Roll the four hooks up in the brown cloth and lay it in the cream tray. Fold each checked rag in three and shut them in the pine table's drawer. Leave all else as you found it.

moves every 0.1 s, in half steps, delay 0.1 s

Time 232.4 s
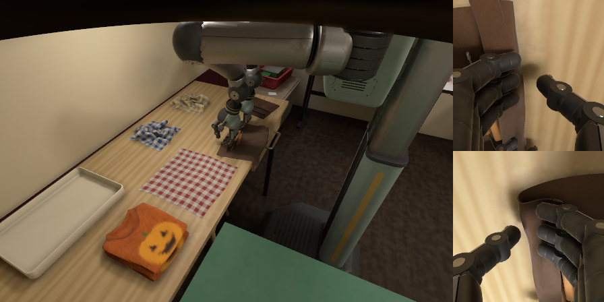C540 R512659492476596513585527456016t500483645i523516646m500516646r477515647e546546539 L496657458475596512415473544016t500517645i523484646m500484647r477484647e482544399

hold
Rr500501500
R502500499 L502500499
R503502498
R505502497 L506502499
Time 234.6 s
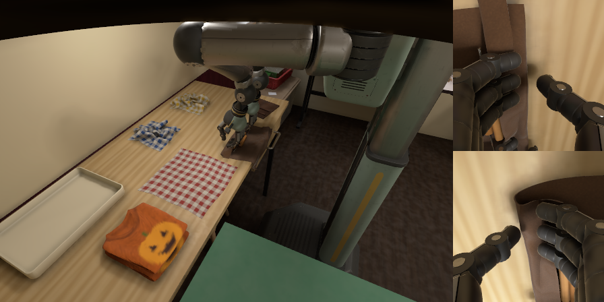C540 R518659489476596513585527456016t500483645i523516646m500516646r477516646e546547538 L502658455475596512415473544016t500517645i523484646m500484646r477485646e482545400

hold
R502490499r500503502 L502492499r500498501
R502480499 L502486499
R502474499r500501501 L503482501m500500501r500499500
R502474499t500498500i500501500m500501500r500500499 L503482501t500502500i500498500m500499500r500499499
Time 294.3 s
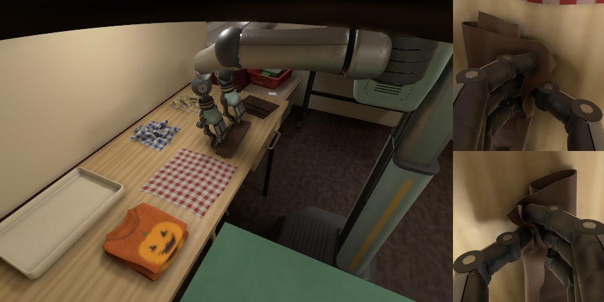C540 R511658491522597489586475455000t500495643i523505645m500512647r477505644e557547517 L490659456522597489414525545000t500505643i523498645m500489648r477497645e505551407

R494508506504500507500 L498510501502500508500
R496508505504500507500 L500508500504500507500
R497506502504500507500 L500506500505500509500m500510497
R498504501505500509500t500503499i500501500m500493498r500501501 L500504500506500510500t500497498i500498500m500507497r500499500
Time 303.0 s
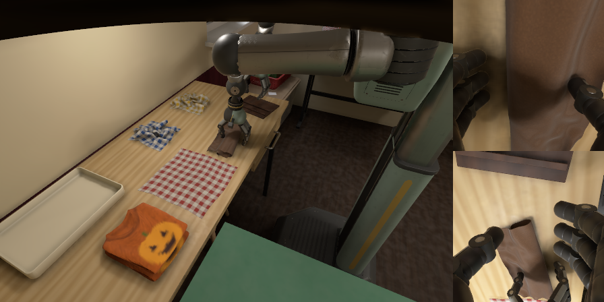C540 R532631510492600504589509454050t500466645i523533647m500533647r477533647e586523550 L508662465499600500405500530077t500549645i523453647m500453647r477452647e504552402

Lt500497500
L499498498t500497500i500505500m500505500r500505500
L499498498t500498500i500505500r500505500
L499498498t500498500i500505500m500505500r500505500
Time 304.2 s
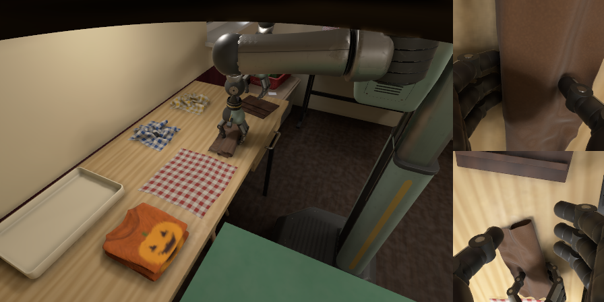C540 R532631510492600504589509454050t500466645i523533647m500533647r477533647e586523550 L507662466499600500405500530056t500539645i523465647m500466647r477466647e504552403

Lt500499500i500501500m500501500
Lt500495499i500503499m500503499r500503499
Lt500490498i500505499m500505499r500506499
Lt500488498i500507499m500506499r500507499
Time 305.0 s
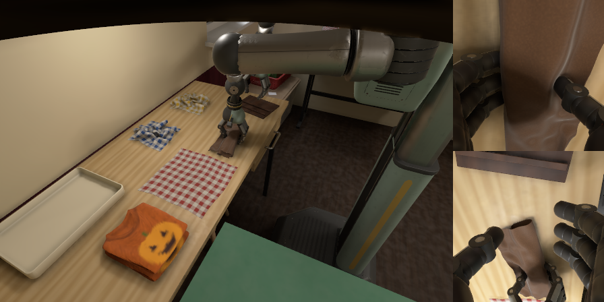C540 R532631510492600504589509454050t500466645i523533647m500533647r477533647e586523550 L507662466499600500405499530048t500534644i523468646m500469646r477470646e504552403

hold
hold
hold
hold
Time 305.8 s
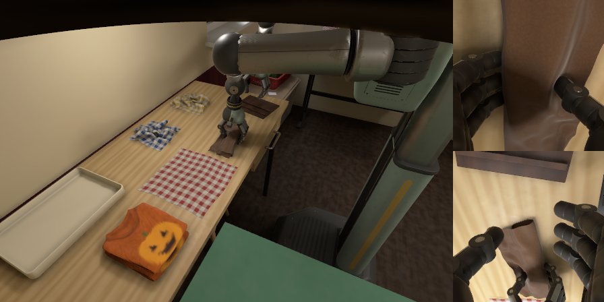C540 R532631510492600504589509454050t500466645i523533647m500533647r477533647e586523550 L507662466499600500405499530047t500534644i523469646m500469646r477471646e504552403

hold
hold
hold
hold
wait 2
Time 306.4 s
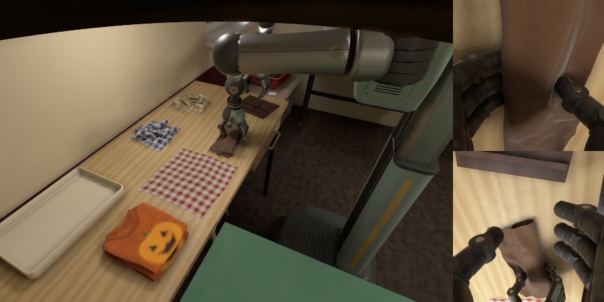C540 R532631510492600504589509454050t500466645i523533647m500533647r477533647e586523550 L507662466499600500405499530047t500534644i523469646m500469646r477471646e504552403

hold
Lt500489498
hold
hold
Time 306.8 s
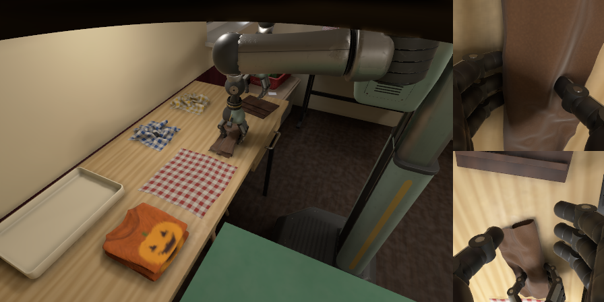C540 R532631510492600504589509454050t500466645i523533647m500533647r477533647e586523550 L507662466499600500405499530047t500534644i523470646m500470646r477471646e504552403

hold
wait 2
L501496497
L502492496
L501488497
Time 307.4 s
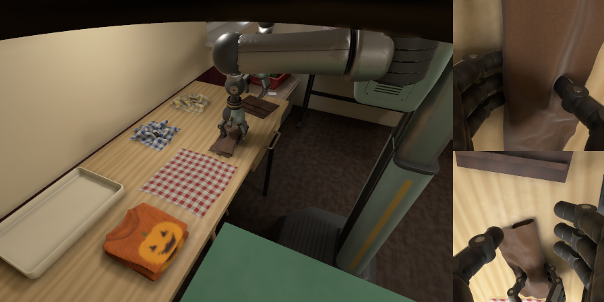C540 R532631510492600504589509454050t500466645i523533647m500533647r477533647e586523550 L507661466499600500405499530046t500534644i523470646m500470646r477471646e504552402

L501484497i500506499r500506499
L501482497t500493499i500505500m500505500r500504500
L501482497t500498500i500503500m500503500
L501478497500502500500t500499500i500503500m500503500r500502500
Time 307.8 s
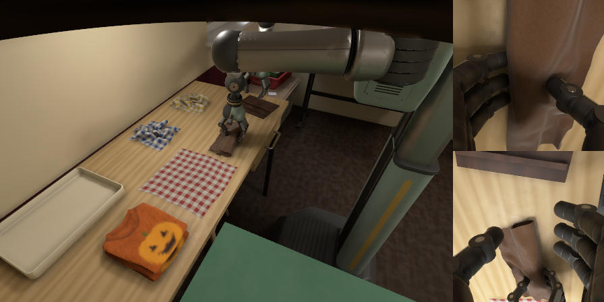C540 R532631510492600504589509454050t500466645i523533647m500533647r477533647e586523550 L507658466499600500405499530034t500526643i523474646m500475646r477475646e503550402

L500472496501506502500t500498500i500503500m500503500r500503500
L498468492501506502500t500496500i500503500m500503500r500503500
L497466490501506502500t500502502i500499501m500499501r500499501e496472493
L498476492t500500502i500500501m500500501r500500501
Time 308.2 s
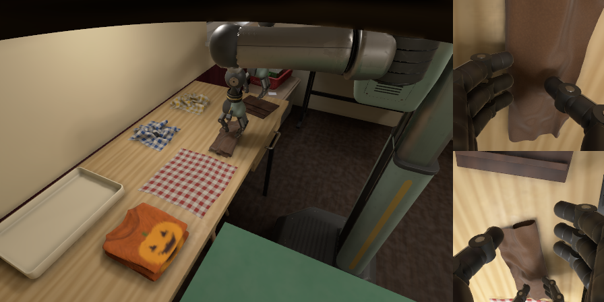C540 R532631510492600504589509454050t500466645i523533647m500533647r477533647e586523550 L506651464498600500406498534029t500524643i523477646m500477646r477478646e502545399

Lt500500501i500501500r500501500
Lt500501500i500500501m500500501r500500501
Lt500499500i500501500r500501500
Lr500499500
L502500496i500500499
L501502495t500504500i500496500m500496499r500495500
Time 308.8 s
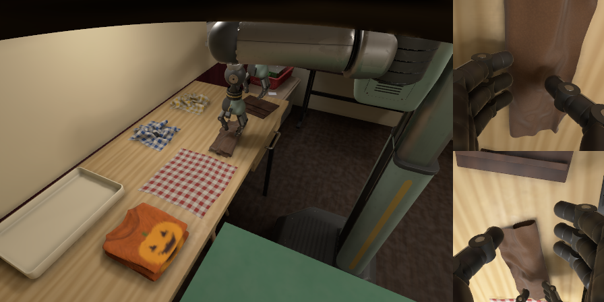C540 R532631510492600504589509454050t500466645i523533647m500533647r477533647e586523550 L506650464498600500406498534031t500525645i523477647m500476647r477477647e502544399

L500502496499500498500t500501500i500499500m500500499r500499500
L501502497t500504500i500496500m500496499r500496500
L502502496t500501500i500499500m500499500r500499500
L501502495499498498500t500504500i500496500m500495500r500496500
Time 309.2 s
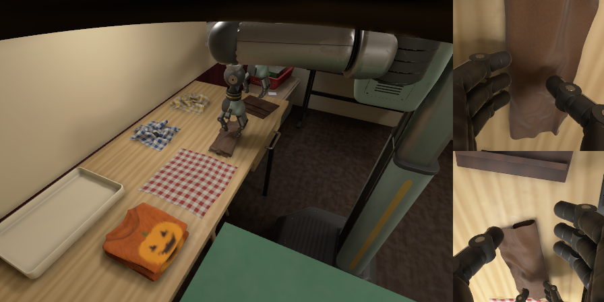C540 R532631510492600504589509454050t500466645i523533647m500533647r477533647e586523550 L506651464499600500406499534034t500527645i523475646m500475646r477475647e502544399

L500502496t500501500i500499500m500499500r500499500
L500502496t500504500i500496500m500496500r500496500
L501502495t500501500i500499500m500499500r500499500
L501504495501500497500t500504500i500496500m500496500r500496500
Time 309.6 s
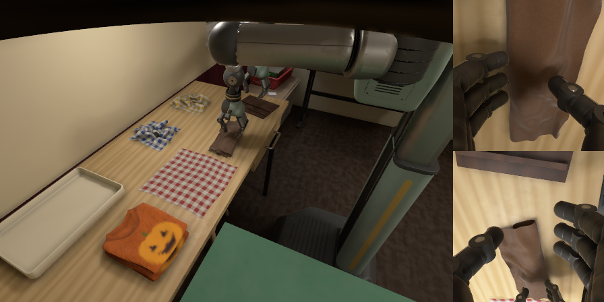C540 R532631510492600504589509454050t500466645i523533647m500533647r477533647e586523550 L506652463500600499406500533040t500529645i523472646m500472646r477472647e502545399

L501504495t500501500i500499500m500499500r500499500
L501504497t500504500i500496500m500496500r500496500
L501506497t500501500i500499500m500499500r500499500
L501506497499500498500t500504500i500496500m500496500r500496500
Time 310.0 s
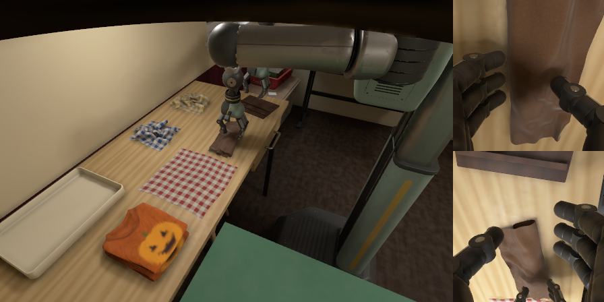C540 R532631510492600504589509454050t500466645i523533647m500533647r477533647e586523550 L506653462501600500406501533045t500532645i523469646m500469646r477469647e502546398

L501506497t500501500i500499500m500499500r500499500
L501508497t500505500i500496500m500496500r500496500
L503512498t500501500i500499500m500499500r500499500
L503514498t500504500i500496500m500496500r500496500
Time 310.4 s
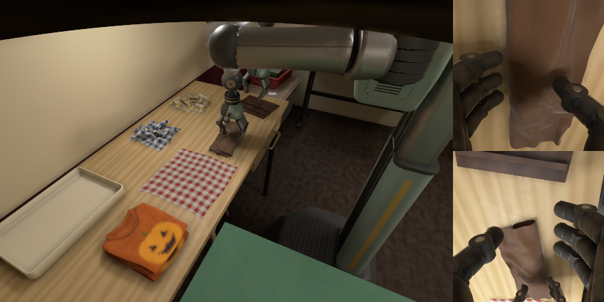C540 R532631510492600504589509454050t500466645i523533647m500533647r477533647e586523550 L506655462502600499406502533050t500534645i523467646m500467646r477467647e502547399

L502516499t500507500i500494500m500494500r500494500
L499516498t500510500i500490500m500491500r500490500
L501516497t500512500i500489500m500489500r500489500
L502516499t500511500i500490500m500490500r500490500
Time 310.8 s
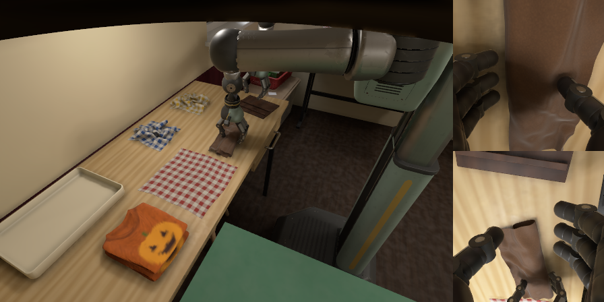C540 R532631510492600504589509454050t500466645i523533647m500533647r477533647e586523550 L506658462502600499406503533061t500540645i523461647m500461646r477461647e502549399

L502516499
L502512499
L501510497
L501506497
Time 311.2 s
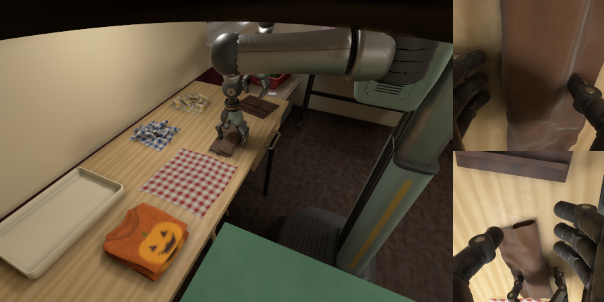C540 R532631510492600504589509454050t500466645i523533647m500533647r477533647e586523550 L506662462502600499406502533080t500550645i523452647m500452647r477452647e503552400

hold
hold
hold
hold
L501502497
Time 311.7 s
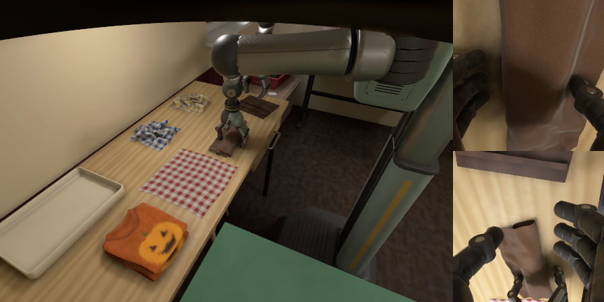C540 R532631510492600504589509454050t500466645i523533647m500533647r477533647e586523550 L506663462502600499406502533081t500550645i523452647m500451646r477452647e503552400

hold
hold
hold
Lt500499500i500501500m500502500r500501500
Lt500498500
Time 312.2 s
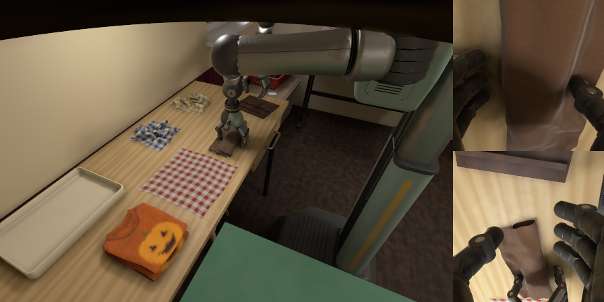C540 R532631510492600504589509454050t500466645i523533647m500533647r477533647e586523550 L506663462502600499406502533081t500550645i523452647m500451646r477452647e503552400

Lt500496500i500503500m500503500r500502500
Lt500498500i500501500m500501500r500501500
L501502497t500494500i500502500m500502500r500502500
Lt500490500i500504500m500504500r500504500
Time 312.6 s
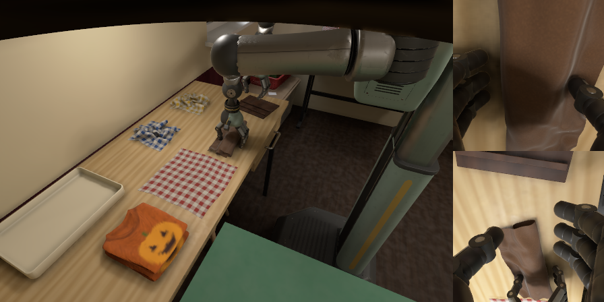C540 R532631510492600504589509454050t500466645i523533647m500533647r477533647e586523550 L506663462502600499406502533078t500549644i523453646m500454646r477452647e503552400

Lt500487500i500506500m500506500r500506500
Lt500488500r500506500
Lt500500501i500501500m500501500r500502500
L502502499
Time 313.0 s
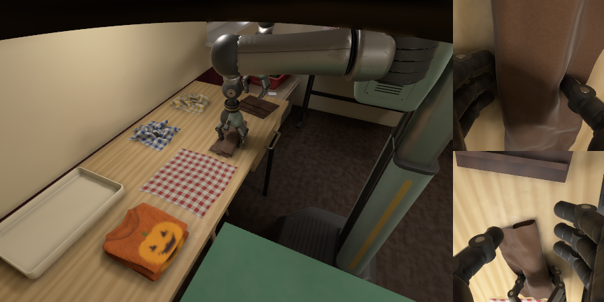C540 R532631510492600504589509454050t500466645i523533647m500533647r477533647e586523550 L505663462501600499406502533064t500540645i523458646m500459646r477458647e503552400

Lt500505501
Lt500505500
Lt500502500i500501500m500501500r500501500
Lt500499500
L501502497t500494500i500503500m500503500r500503500
Lt500498500i500502500m500502500r500502500
L501502497t500499500i500501500m500501500r500501500
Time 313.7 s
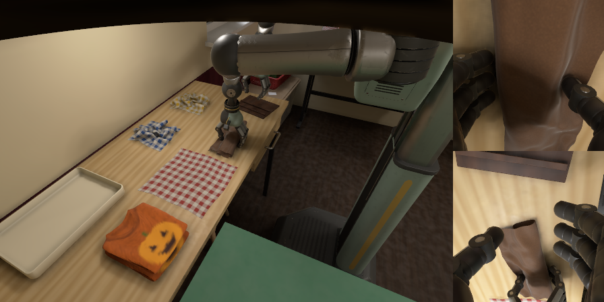C540 R532631510492600504589509454050t500466645i523533647m500533647r477533647e586523550 L505663462501600499406502533066t500543645i523458646m500459646r477458647e503552400

Lt500495500i500503500m500503500r500503500
Lt500498500i500502500m500502500r500502500
Li500501500m500501500r500501500
Lt500494500i500503500m500503500r500503500
Lt500490499i500505500m500505500r500505500
Lt500487498i500506499m500506499r500506499
Li500506499m500506499r500506499
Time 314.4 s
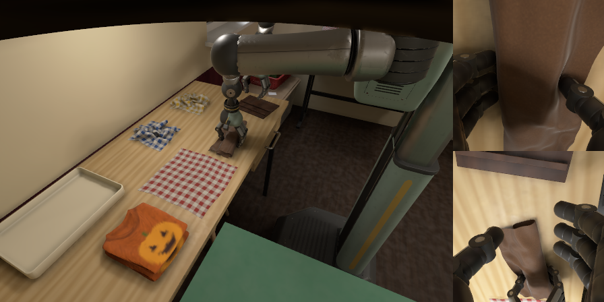C540 R532631510492600504589509454050t500466645i523533647m500533647r477533647e586523550 L505663462501600499406502533058t500538645i523463647m500463647r477462647e503552400

Li500505500m500505500
L502502499t500496500i500503500m500504500r500503500
Lt500498500i500502500r500502500
Lt500499501i500501500m500503500
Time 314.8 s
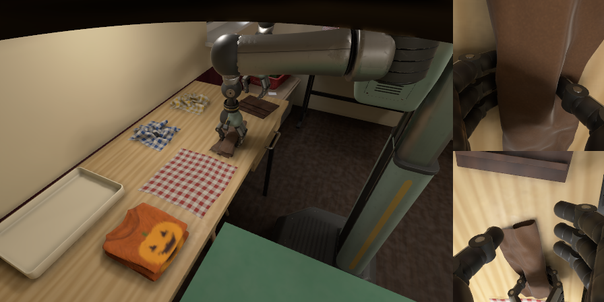C540 R532631510492600504589509454050t500466645i523533647m500533647r477533647e586523550 L505663462502600499406502533051t500534644i523466646m500465647r477466646e503552400

Lr500501500
Lt500500501m500502500
hold
Li500501500
Li500501500r500501500
Lt500499500i500502500r500502500
Li500501500m500501500r500501500
Lt500495500i500502500m500503500r500503500
Lt500491499i500505500m500505500r500505500
Lt500489498i500506499m500506499r500506499
Lt500489498m500507499r500506499
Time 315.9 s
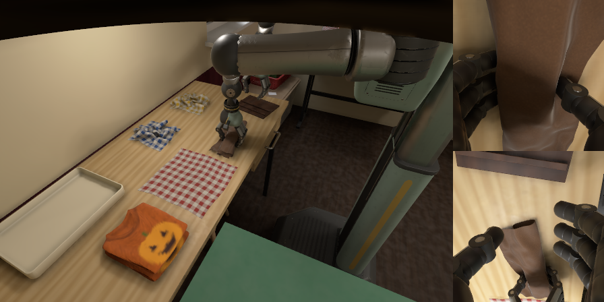C540 R532631510492600504589509454050t500466645i523533647m500533647r477533647e586523550 L505663462502600499406502533051t500533644i523466647m500464647r477466647e503552400

Lt500489498i500505499r500506499
Li500503500m500508499r500506499
Lt500490498i500503500m500508499r500506499
hold
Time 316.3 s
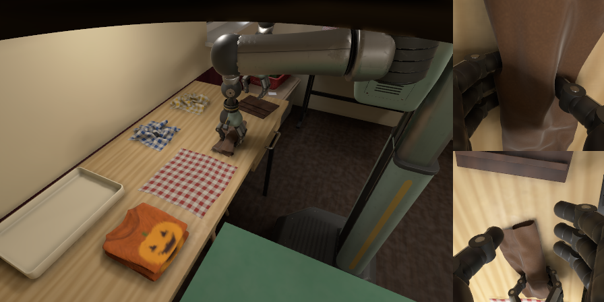C540 R532631510492600504589509454050t500466645i523533647m500533647r477533647e586523550 L505663462502600499406502533048t500531644i523472646m500464647r477467646e503552400

Lm500509499
hold
hold
Li500501500
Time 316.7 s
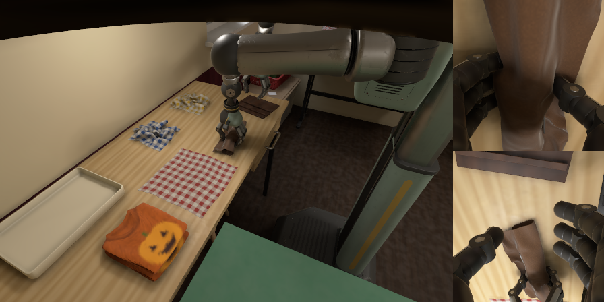C540 R532631510492600504589509454050t500466645i523533647m500533647r477533647e586523550 L505663462502600499406502533048t500530644i523473646m500465647r477468646e503552400

L502502496
hold
hold
hold
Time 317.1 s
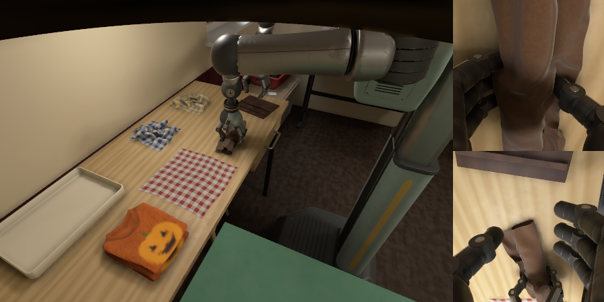C540 R532631510492600504589509454050t500466645i523533647m500533647r477533647e586523550 L505663462502600499406502533048t500530644i523474646m500465647r477468646e503552400

hold
hold
hold
hold
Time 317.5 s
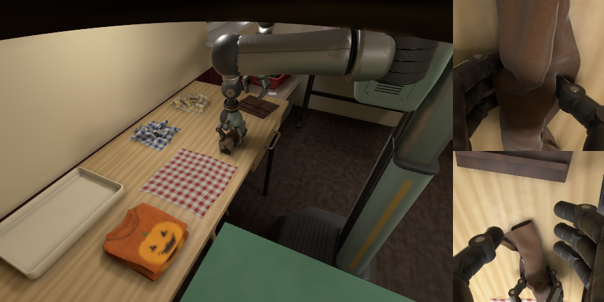C540 R532631510492600504589509454050t500466645i523533647m500533647r477533647e586523550 L505663462502600499406502533048t500530644i523474646m500465647r477468646e503552400

hold
hold
hold
hold
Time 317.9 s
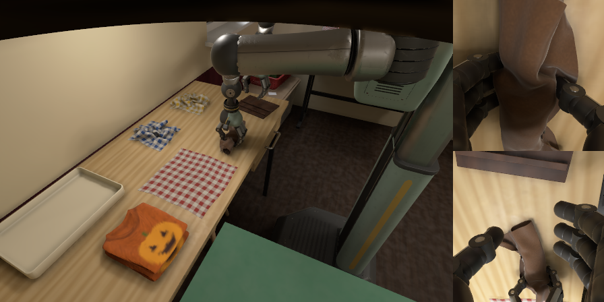C540 R532631510492600504589509454050t500466645i523533647m500533647r477533647e586523550 L505663462502600499406502533048t500530644i523474646m500465647r477468646e503552400

hold
hold
hold
hold
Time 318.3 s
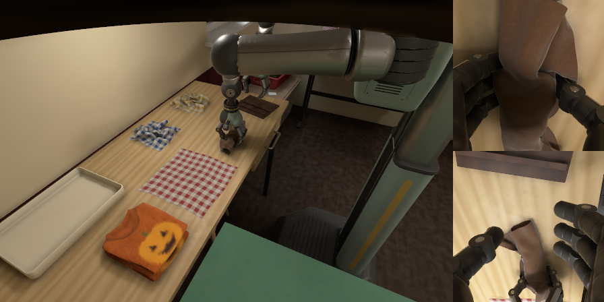C540 R532631510492600504589509454050t500466645i523533647m500533647r477533647e586523550 L505663462502600499406502533048t500530644i523474646m500465647r477468646e503552400

hold
hold
hold
hold
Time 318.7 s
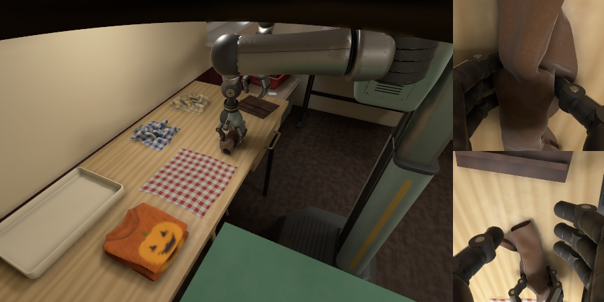C540 R532631510492600504589509454050t500466645i523533647m500533647r477533647e586523550 L505663462502600499406502533048t500530644i523474646m500465647r477468646e503552400

hold
hold
hold
hold
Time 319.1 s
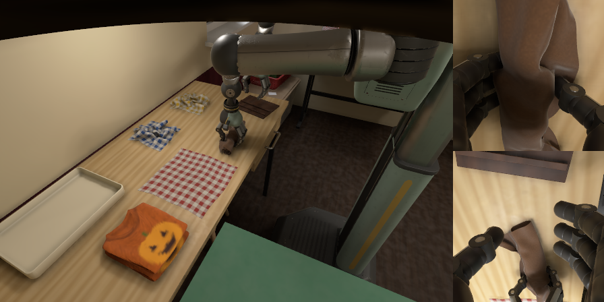C540 R532631510492600504589509454050t500466645i523533647m500533647r477533647e586523550 L505663462502600499406502533048t500530644i523474646m500465647r477468646e503552400

hold
hold
hold
hold
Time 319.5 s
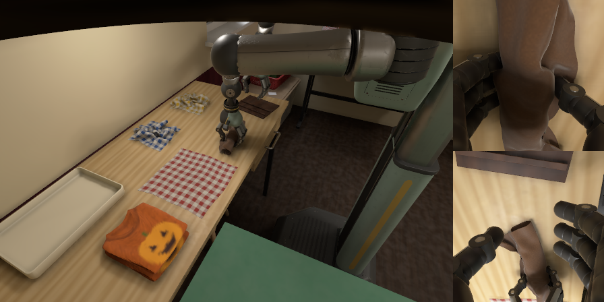C540 R532631510492600504589509454050t500466645i523533647m500533647r477533647e586523550 L505663462502600499406502533048t500530644i523474646m500465647r477468646e503552400

hold
hold
hold
hold
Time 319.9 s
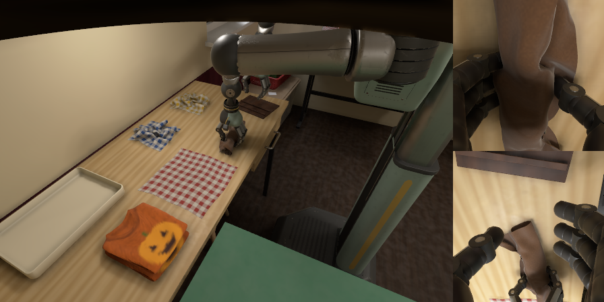C540 R532631510492600504589509454050t500466645i523533647m500533647r477533647e586523550 L505663462502600499406502533048t500530644i523474646m500465647r477468646e503552400

hold
hold
hold
Lr500506500
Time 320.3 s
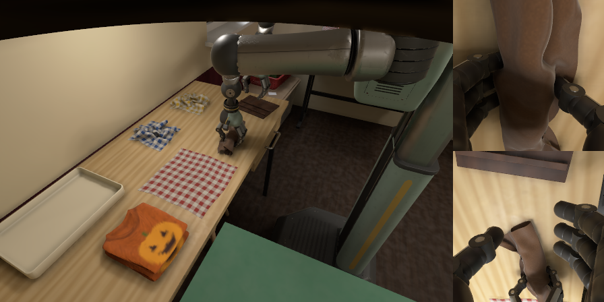C540 R532631510492600504589509454050t500466645i523533647m500533647r477533647e586523550 L505663462502600499406502533048t500530644i523474646m500465647r477468646e503552400

hold
hold
Li500502500m500509499
hold
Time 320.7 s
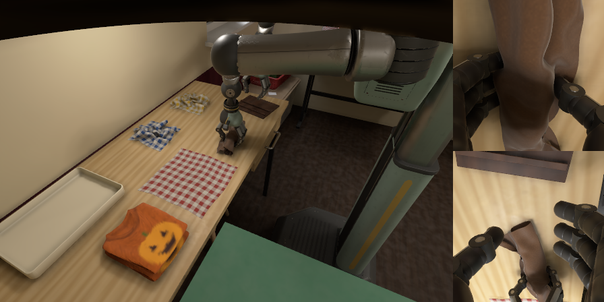C540 R532631510492600504589509454050t500466645i523533647m500533647r477533647e586523550 L505663462502600499406502533048t500530644i523474646m500465647r477468647e503552400

hold
Lt500490499
Lr500507499
Lt500489498
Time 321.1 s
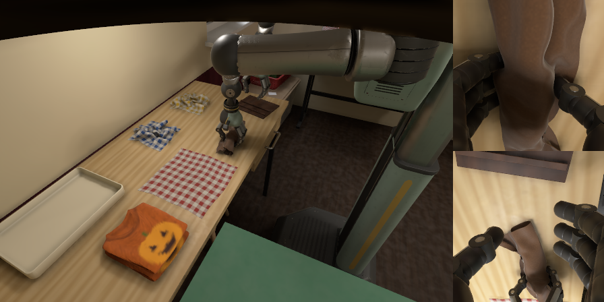C540 R532631510492600504589509454050t500466645i523533647m500533647r477533647e586523550 L505663462502600499406502533048t500530644i523474646m500465647r477468647e503552400

Lm500510499
hold
hold
hold
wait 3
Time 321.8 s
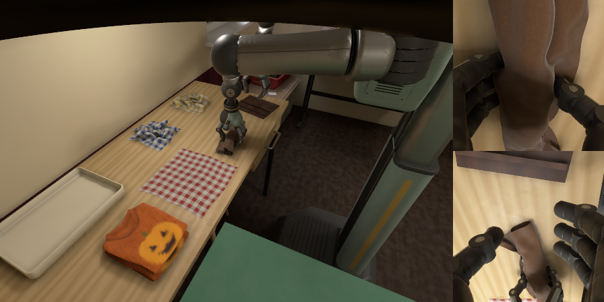C540 R532631510492600504589509454050t500466645i523533647m500533647r477533647e586523550 L505663462502600499406502533047t500530644i523474646m500465647r477468647e503552400

hold
hold
hold
hold
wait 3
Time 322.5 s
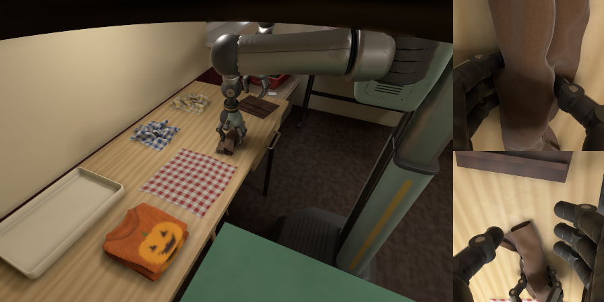C540 R532631510492600504589509454050t500466645i523533647m500533647r477533647e586523550 L505663462502600499406502533047t500530644i523474646m500465647r477468647e503552400

hold
hold
hold
hold
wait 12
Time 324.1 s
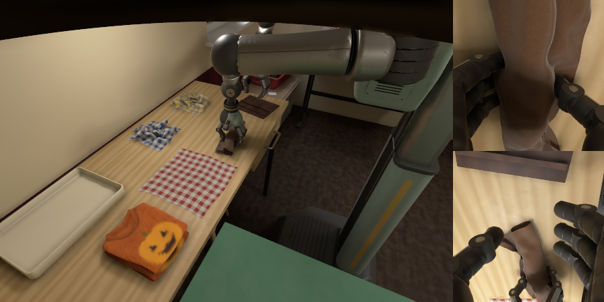C540 R532631510492600504589509454050t500466645i523533647m500533647r477533647e586523550 L505663462502600499406502533047t500530644i523474646m500465647r477468647e503552400

hold
hold
hold
hold
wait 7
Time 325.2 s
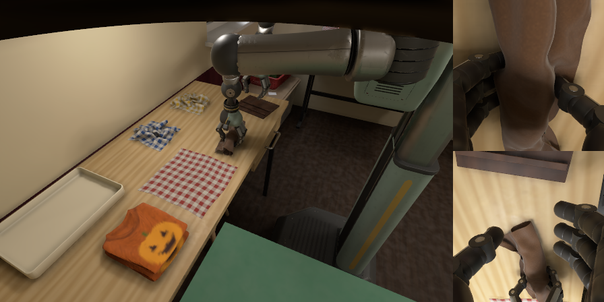C540 R532631510492600504589509454050t500466645i523533647m500533647r477533647e586523550 L505663462502600499406502533047t500530644i523474646m500465647r477468647e503552400

hold
hold
hold
hold
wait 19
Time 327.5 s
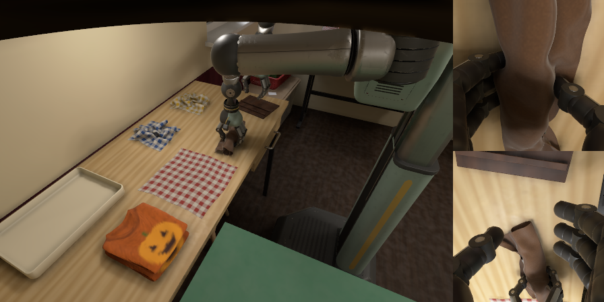C540 R532631510492600504589509454050t500466645i523533647m500533647r477533647e586523550 L505663462502600499406502533047t500530644i523474646m500465647r477468647e503552400

hold
hold
hold
hold
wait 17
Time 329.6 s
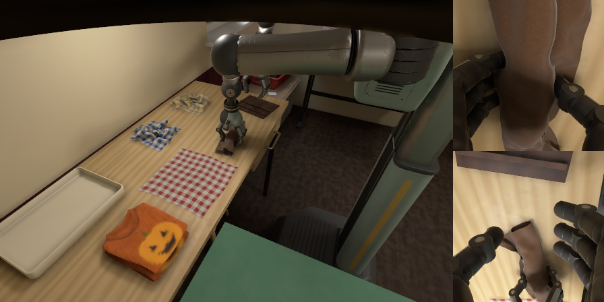C540 R532631510492600504589509454050t500466645i523533647m500533647r477533647e586523550 L505663462502600499406502533047t500530644i523474646m500465647r477468647e503552400

hold
hold
hold
hold
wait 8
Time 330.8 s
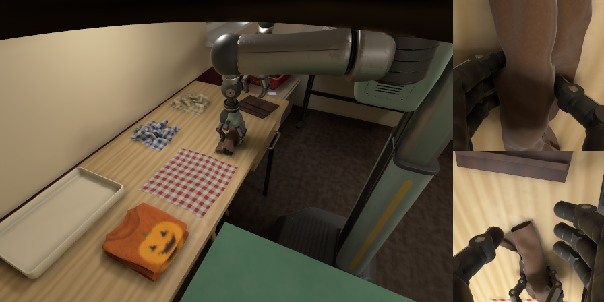C540 R532631510492600504589509454050t500466645i523533647m500533647r477533647e586523550 L505663462502600499406502533047t500530644i523474646m500465647r477468647e503552400

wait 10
Lt500491498
Lt500496499i500499500m500507499r500504499
L503500498t500503500i500494500m500503499r500500499
Lt500504501i500493501m500502500r500499500
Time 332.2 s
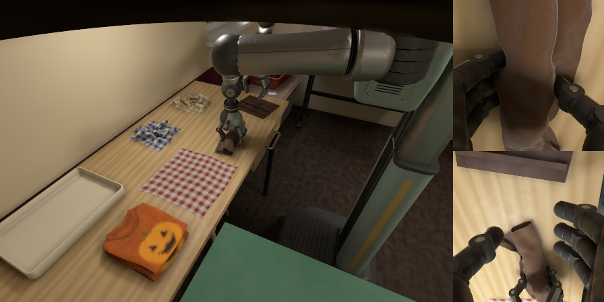C540 R532631510492600504589509454050t500466645i523533647m500533647r477533647e586523550 L505663462502600499406502533048t500531644i523474646m500465647r477468647e503552400

Lt500504501m500503500r500499500
L501500497i500497500
Lt500506500i500496500m500500499r500497500
Lt500506500
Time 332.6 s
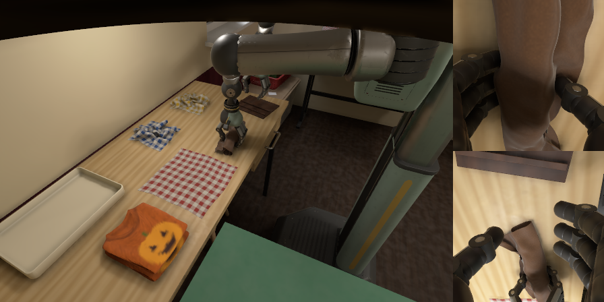C540 R532631510492600504589509454050t500466645i523533647m500533647r477533647e586523550 L505663462502600499406502533051t500534645i523468647m500466647r477467647e503552400

Lt500506500
Lt500504500i500499500r500499500
Lt500506500i500497500m500497500r500497500
L502498499t500507500i500496500m500496501r500496500
